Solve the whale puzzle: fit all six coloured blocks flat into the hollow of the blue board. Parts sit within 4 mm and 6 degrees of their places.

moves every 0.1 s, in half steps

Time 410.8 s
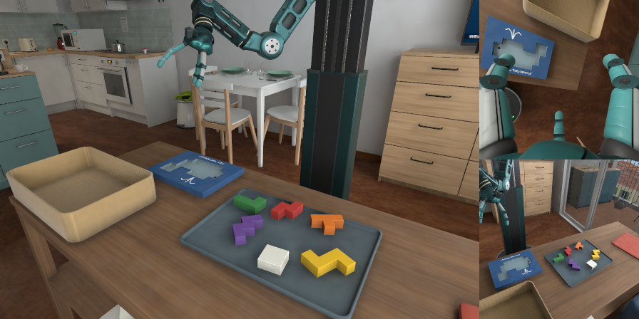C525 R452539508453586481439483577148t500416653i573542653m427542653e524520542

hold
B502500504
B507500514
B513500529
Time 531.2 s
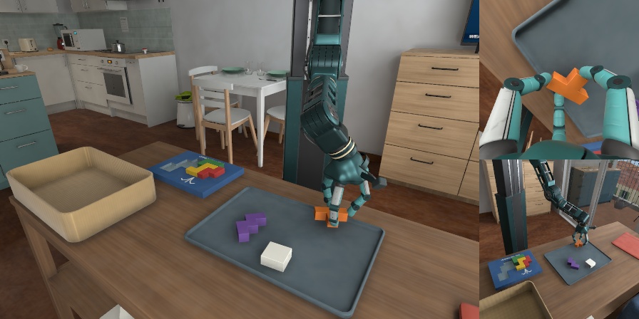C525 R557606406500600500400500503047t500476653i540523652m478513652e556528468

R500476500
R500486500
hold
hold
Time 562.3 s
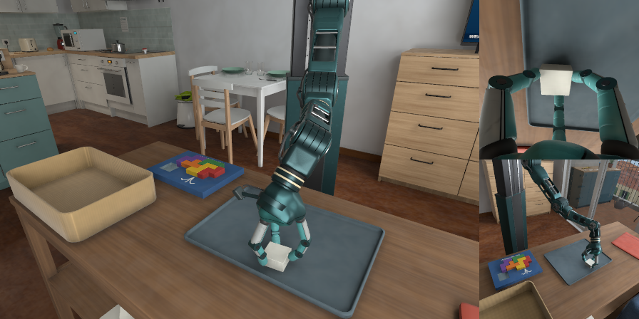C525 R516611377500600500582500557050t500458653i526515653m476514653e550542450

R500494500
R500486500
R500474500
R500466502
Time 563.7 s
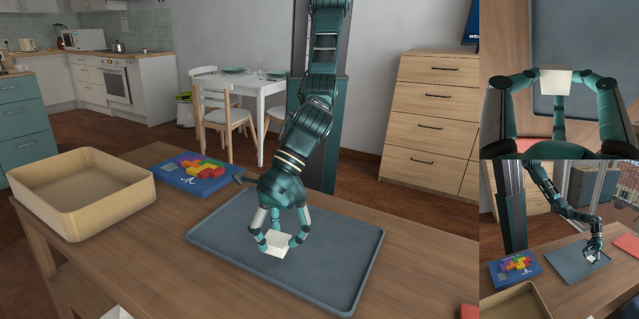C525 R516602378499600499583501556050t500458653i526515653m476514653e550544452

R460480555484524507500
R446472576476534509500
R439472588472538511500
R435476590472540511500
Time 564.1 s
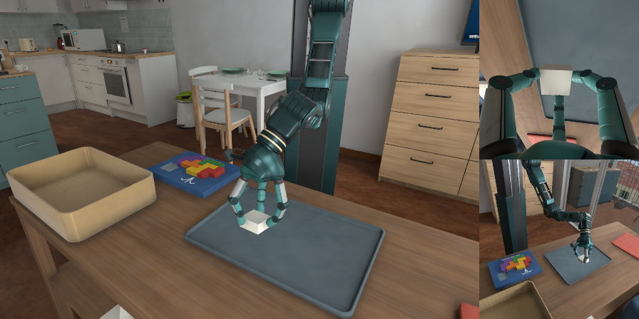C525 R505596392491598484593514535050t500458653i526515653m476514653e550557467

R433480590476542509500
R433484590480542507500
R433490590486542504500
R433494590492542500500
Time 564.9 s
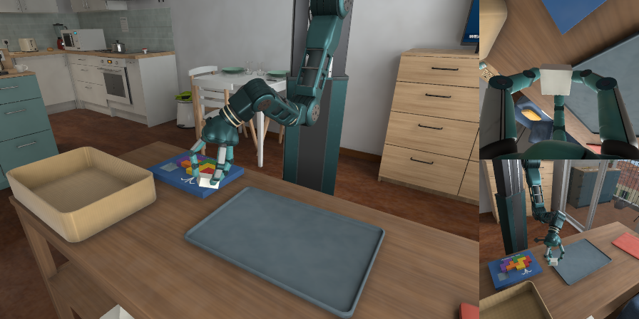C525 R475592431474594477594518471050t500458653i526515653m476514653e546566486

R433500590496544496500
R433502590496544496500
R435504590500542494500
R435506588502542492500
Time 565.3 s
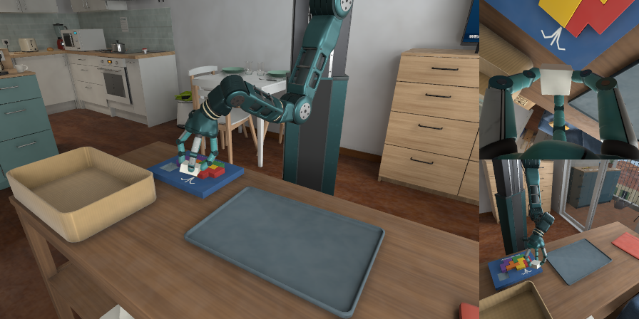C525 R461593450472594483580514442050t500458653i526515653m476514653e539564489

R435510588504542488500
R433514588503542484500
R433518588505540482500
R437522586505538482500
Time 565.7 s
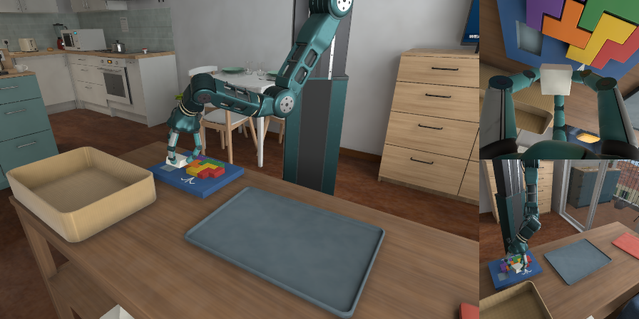C525 R447596470479598493560507421050t500458653i526515653m476514653e526558490

R448520572503534484500
R462514553502526488500
R475508535502516494500
R485506523502510498500
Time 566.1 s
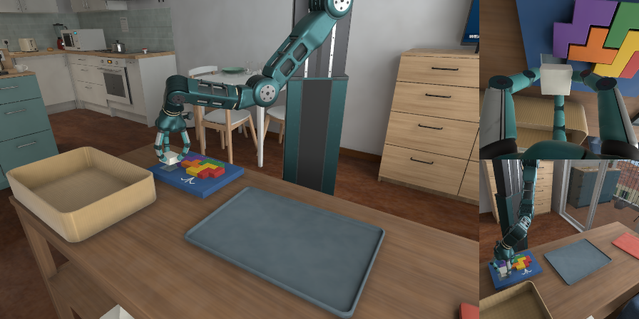C525 R438600482488599498544503410050t500458653i526515653m476514653e514550492

R492504512
R496502506500502500500
hold
hold
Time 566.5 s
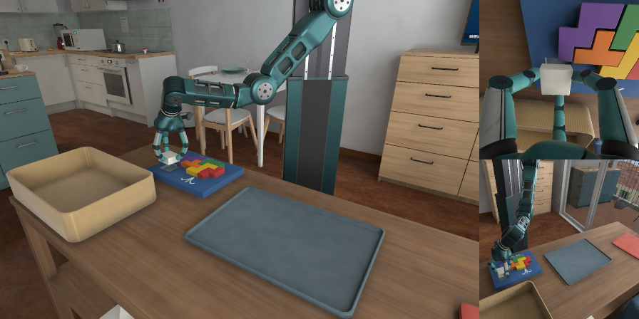C525 R437600484488599499542504409050t500458653i526515653m476514653e513549492

hold
R500500500
R498502500
R498504500500502498500
R498508500
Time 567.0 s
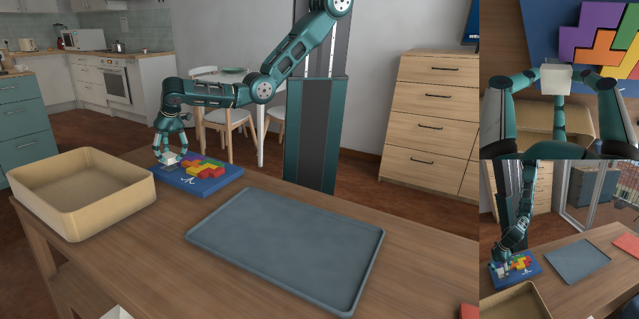C525 R436601484489599499541503409050t500458653i526515653m476514653e512548492

R500510500500500500500
R500510500
R502510500
R502510500
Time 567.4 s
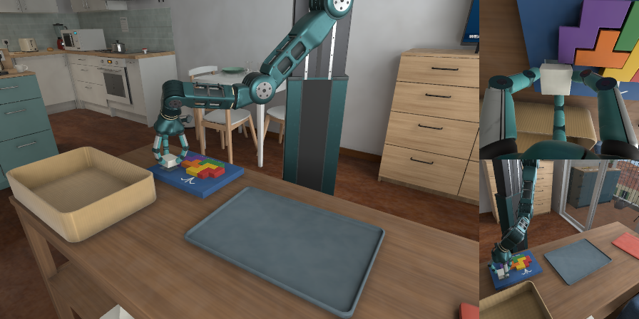C525 R436603484489599499541503409050t500458653i526515653m476514653e512548492

R500510500
R500508500
R500506500
R500508500
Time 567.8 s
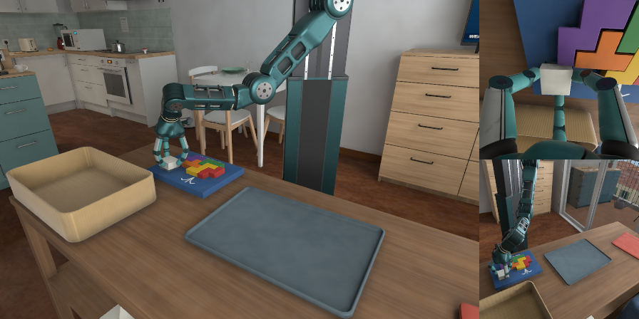C525 R436605484489599499541503409050t500458653i526515653m476514653e512548492

R502506500
R504502500
R506502500500500498500
R502502500500500496500
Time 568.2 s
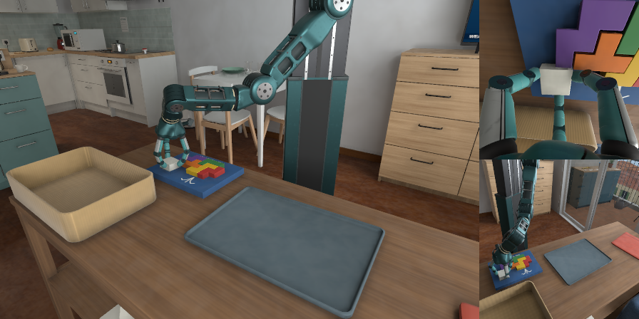C525 R437606484490599499541503409050t500458653i526515653m476514653e512549492

R498504500502500492500
R494504500502500490500
R496506500502500488500
R496506500502500490500
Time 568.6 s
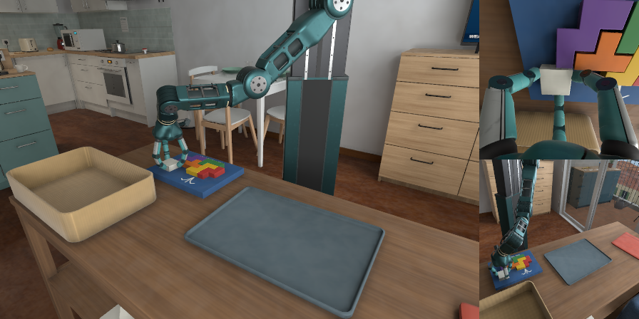C525 R436608484498600500541501409050t500458653i526515653m476514653e508544491

R496504500502500492500
R498502500
R500502500
hold
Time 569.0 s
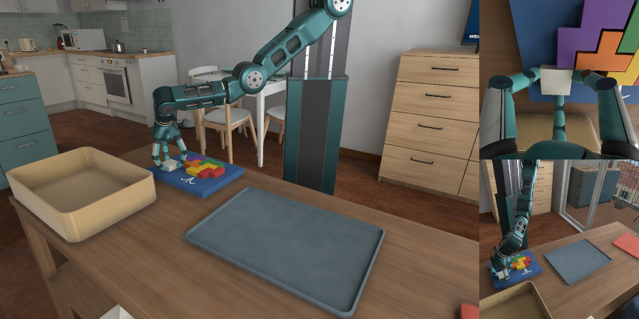C525 R436608484500600500542500409050t500458653i526515653m476514653e505540490

R500500500
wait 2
Rt500487499i506503500m492505500
Rt500480499i509505500m487507500
Rt500475497i511507499m488507499
Rt500494500i506503500m494503500
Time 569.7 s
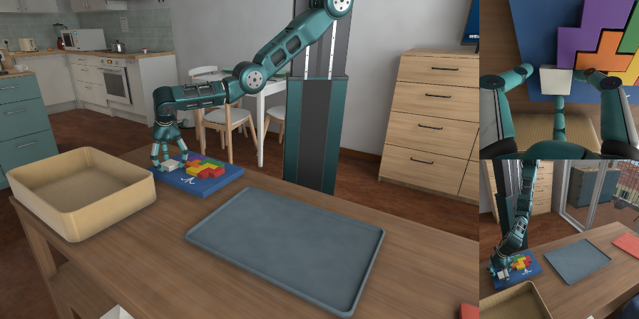C525 R436608484500600500542500409075t500440652i533519653m467519653e505540490

Rt500508501i499499500m502499500
Rt500514501i495497500m505497500
hold
Rt500505500
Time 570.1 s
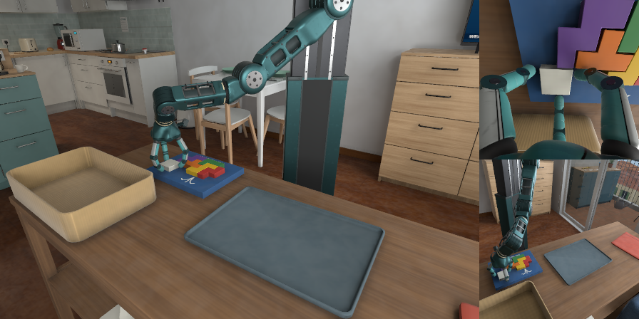C525 R436608484500600500541500409066t500449652i532518653m469518653e505540490

hold
hold
Rt500501500
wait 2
R500492500
R500482500
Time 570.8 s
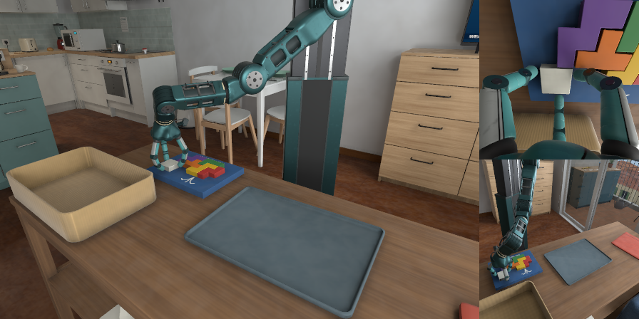C525 R436607484500600500541500409063t500452653i531518653m470517653e505540490

R500478500
R500478500
R502486500
hold
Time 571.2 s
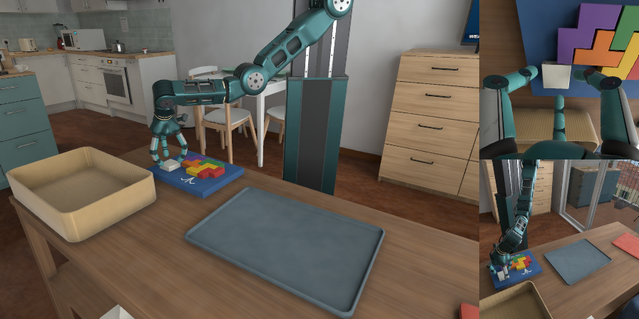C525 R436604484500600500541500409063t500452653i531518653m470517653e505541490

R500500500
hold
R500498498t500504500i508504500m492505500
R504492494498498504500t500499500i513507500m487508500
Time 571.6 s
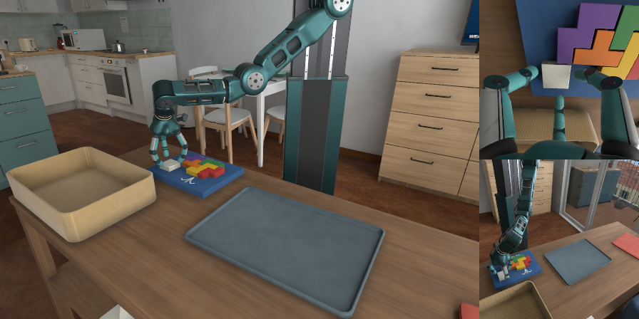C525 R436603484500600500542500409066t500453653i534519653m467519653e505541490

R512484486496496510500t500492500i516509500m483510500
R523474473497494518500t500485500i517510500m483510500
R531462461495492524500t500483500i517510500m483510500
R540454447491488532500t500485500i514508500m486508500
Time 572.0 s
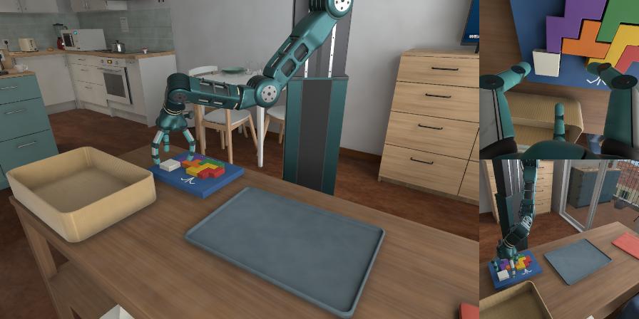C525 R441597477485599496546503411108t500437653i554531653m446531653e515550490

R546452436487486534500t500491500
R550456424489482528500i504502499
R549464414493478518500
R547476406496476508500
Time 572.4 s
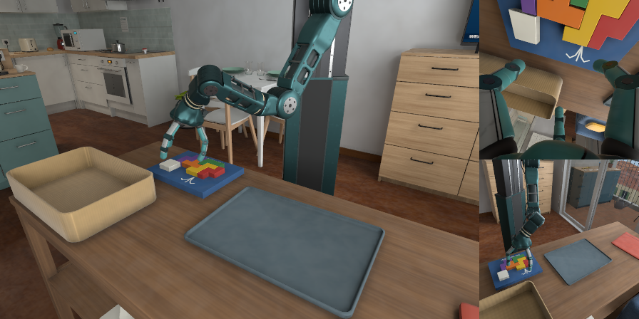C525 R451588460468594486557507418121t500431653i559534652m440534653e530560488

R545484402500476500500
R545488401500476498500
R545490402500476500500
R545490402498474500500
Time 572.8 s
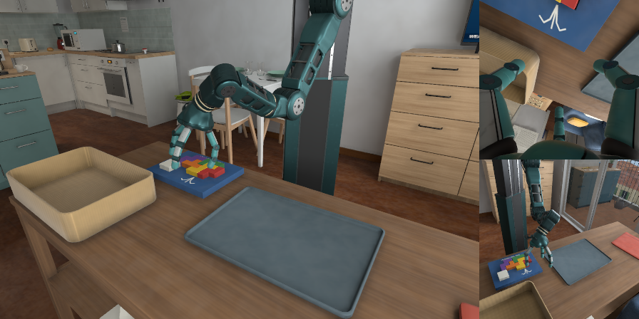C525 R461585439471594481571508430122t500431653i560534652m440534653e533559481

R543490407498476498500
R537494421500480498500
R528496439500484500500
R519496459500490500500
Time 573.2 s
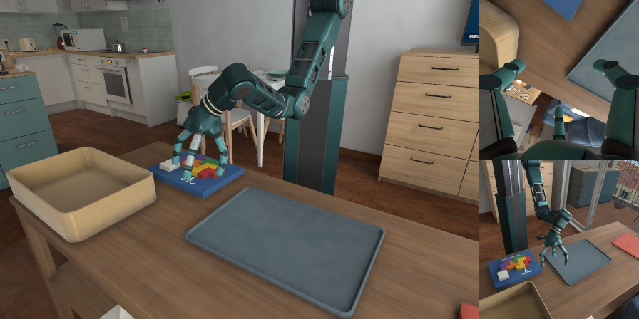C525 R468584423474594477580507440122t500431653i560534652m440534653e536556474

R511498476500494500500
R506498488
R504498494500498500500
hold
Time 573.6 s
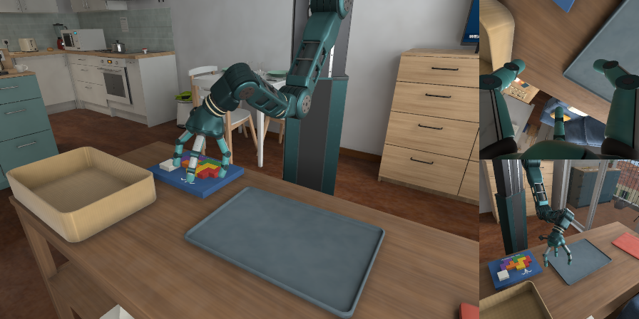C525 R469583421475594477581507442122t500431653i560534652m440534653e536555472

hold
hold
hold
hold
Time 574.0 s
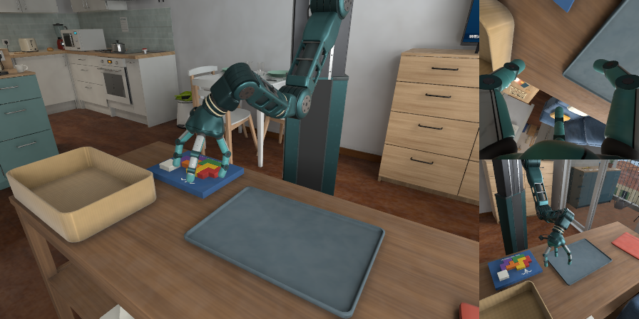C525 R469583421475594477581507442122t500431653i560534652m440534653e536555472

hold
hold
hold
hold
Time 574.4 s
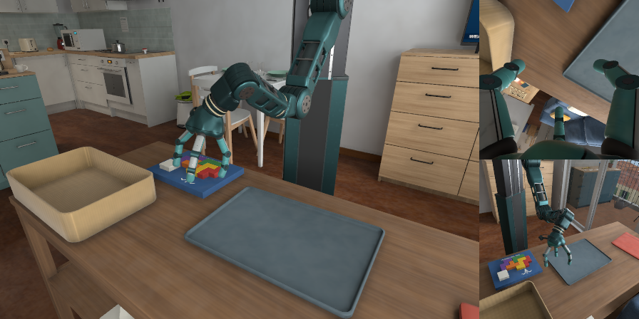C525 R469583421475594477581507442122t500431653i560534652m440534653e536555472

done
